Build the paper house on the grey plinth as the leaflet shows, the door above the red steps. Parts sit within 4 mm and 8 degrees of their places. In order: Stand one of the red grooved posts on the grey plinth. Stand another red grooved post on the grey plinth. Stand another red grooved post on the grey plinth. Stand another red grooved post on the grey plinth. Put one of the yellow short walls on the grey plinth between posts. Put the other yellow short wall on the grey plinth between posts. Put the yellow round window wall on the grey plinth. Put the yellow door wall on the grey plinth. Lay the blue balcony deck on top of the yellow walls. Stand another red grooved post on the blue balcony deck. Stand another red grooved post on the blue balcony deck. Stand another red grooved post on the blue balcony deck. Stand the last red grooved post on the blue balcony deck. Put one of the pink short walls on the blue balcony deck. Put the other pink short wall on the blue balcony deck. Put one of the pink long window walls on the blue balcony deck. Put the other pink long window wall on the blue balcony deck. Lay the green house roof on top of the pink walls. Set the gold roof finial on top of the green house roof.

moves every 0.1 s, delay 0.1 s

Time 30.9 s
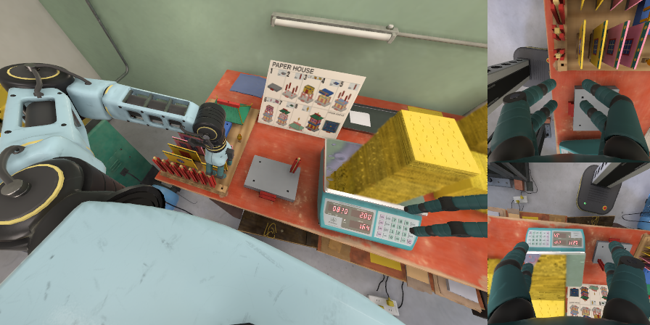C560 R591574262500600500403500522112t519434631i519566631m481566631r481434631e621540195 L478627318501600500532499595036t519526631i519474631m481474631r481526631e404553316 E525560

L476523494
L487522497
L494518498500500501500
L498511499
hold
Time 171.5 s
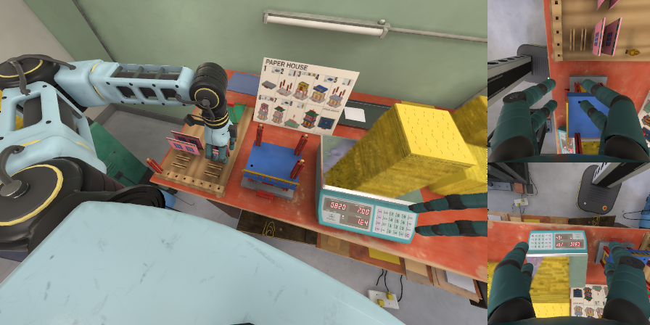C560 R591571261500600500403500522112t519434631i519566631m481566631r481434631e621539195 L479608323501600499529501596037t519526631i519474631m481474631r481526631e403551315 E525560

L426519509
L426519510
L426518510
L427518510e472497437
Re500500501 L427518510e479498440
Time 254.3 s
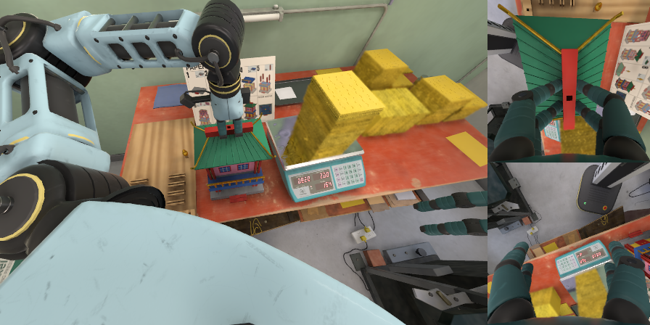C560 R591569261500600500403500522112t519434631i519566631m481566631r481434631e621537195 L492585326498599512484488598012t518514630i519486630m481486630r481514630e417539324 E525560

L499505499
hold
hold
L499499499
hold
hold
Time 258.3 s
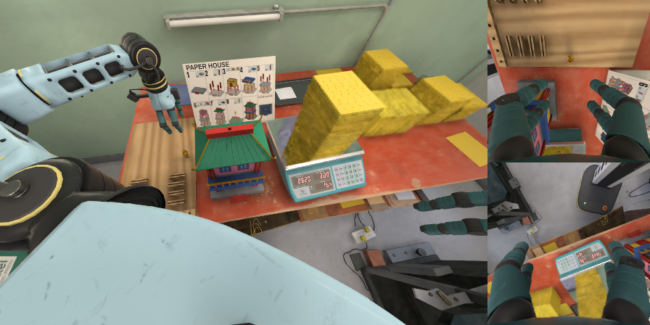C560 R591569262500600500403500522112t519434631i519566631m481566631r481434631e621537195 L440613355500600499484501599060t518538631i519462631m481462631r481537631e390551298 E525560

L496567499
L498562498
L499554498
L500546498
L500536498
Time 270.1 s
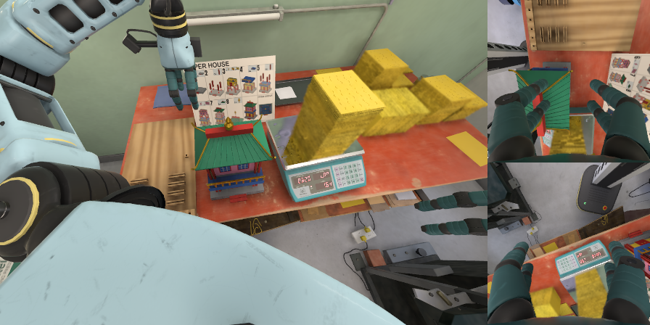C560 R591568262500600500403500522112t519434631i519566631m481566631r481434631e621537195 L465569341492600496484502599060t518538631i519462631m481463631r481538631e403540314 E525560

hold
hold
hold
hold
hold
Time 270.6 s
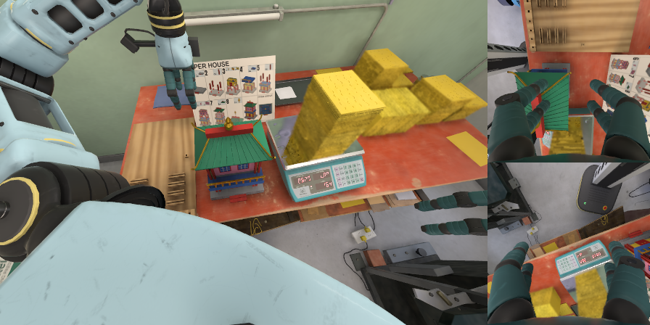C560 R591568261500600500403500522112t519434631i519566631m481566631r481434631e621537195 L464570342492600497484502599060t518538631i519462631m481462631r481538631e403540314 E525560

hold
hold
hold
hold
hold
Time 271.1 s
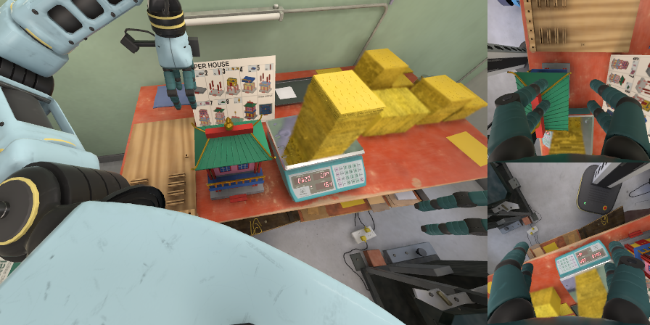C560 R591568261500600500403500522112t519434631i519566631m481566631r481434631e621537195 L464570342492600497484502599060t518538631i519462631m481462631r481538631e403540314 E525560

done
